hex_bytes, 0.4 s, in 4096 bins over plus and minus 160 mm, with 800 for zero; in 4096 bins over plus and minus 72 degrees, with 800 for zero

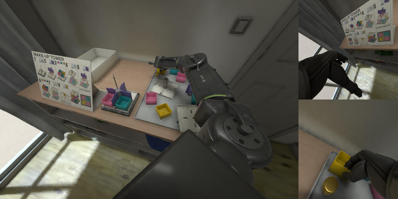R 106 481 747, 0 96 28, 51 -24 83, 4, tips 13 30 104, 20 47 105, 5 46 105, -8 34 55, -18 33 50. L -485 280 115, 0 100 0, 61 0 -79, 81, tips 13 10 103, 18 -89 104, 3 -90 105, -11 -90 102, -24 -88 86. Base. Head -38 49. Camera 527, 0 76 66, 100 0 0

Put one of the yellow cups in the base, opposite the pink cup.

84D85D67E8118177CDFFF81A8DA7AB7EA7977D27F57A17C98008007F37FE8007F2800800800800800800000800800800800800800800800800800800800800800800800800800800800
